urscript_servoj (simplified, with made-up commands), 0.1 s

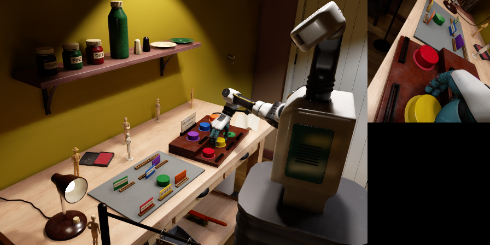R joints 25 53 58 84 -92 -88, 401 -546 924, 1 0 -100, 44 90 0, 67, tips 15 5 124, 24 88 126, 6 88 126, -10 41 65, -22 39 59. Torso joints 433. Base. Camera -5 844 1684, 36 -83 -42, -91 -41 2
servoj([0.4393, 0.9296, 1.0065, 1.4618, -1.6144, -1.5277])
rq_move(76)
set_thumb([0.015, 0.005, 0.124])
set_index([0.024, 0.088, 0.126])
set_middle([0.006, 0.088, 0.126])
set_ring([-0.010, 0.041, 0.065])
set_little([-0.022, 0.039, 0.059])
set_torso([0.433])
set_base([0.000, 0.000, 0.0000])

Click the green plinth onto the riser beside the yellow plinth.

servoj([0.4003, 0.9681, 1.1113, 1.5139, -1.6123, -1.4453])
set_thumb([0.015, 0.004, 0.124])
set_ring([-0.010, 0.040, 0.066])
set_little([-0.021, 0.039, 0.059])
